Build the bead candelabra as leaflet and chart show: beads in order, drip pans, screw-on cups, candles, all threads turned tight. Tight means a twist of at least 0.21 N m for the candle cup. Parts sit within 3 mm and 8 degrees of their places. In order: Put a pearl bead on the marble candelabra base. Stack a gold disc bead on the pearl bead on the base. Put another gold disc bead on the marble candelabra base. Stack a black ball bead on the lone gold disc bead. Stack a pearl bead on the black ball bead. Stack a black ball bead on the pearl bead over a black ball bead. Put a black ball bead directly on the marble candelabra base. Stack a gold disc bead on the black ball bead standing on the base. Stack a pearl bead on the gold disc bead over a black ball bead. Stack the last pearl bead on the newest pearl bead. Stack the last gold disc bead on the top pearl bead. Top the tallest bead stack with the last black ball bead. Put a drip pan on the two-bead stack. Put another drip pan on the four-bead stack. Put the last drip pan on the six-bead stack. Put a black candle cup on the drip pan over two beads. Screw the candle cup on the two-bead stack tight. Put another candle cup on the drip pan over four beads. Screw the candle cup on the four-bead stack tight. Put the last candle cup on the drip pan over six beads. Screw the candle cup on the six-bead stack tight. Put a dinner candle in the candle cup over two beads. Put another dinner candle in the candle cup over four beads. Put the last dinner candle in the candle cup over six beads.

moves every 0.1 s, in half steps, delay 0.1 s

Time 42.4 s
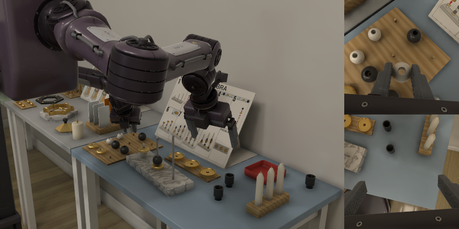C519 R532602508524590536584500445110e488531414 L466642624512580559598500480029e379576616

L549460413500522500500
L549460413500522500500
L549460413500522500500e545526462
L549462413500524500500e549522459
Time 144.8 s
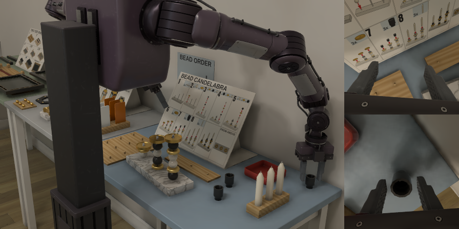C519 R619661558500600500600500505046e576544517 L496620640544590507515500401070e397526649

R498508498
hold
hold
hold
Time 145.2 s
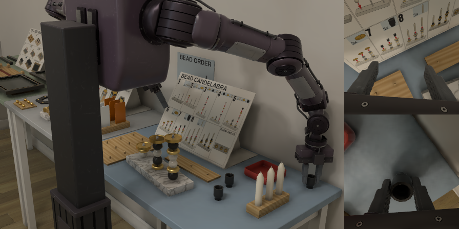C519 R619662558500600500600500505031e575545518 L496620640544590507515500401070e397526649

R498500496500500500492
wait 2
R498476496
R496450497
R493426495
R488418487500500500500
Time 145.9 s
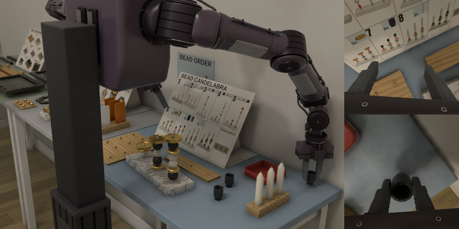C519 R619655558500600500600500505031e579538512 L496620640544590506515500401070e397526649

R486424484
R484438484
R487456490
R491472493
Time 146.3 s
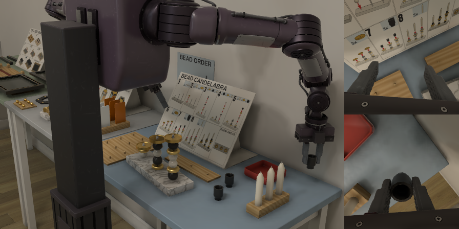C519 R616640556500600501600500505031e581529502 L496620640544590507515500401070e397526649

R495486495
R498494496
hold
hold
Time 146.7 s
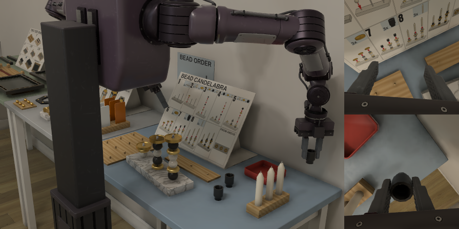C519 R615637555500600500600500505031e582528501 L496620640544590507515500401070e397526649

hold
B495504500
B486512500
B476521500
R486490500 B468528501
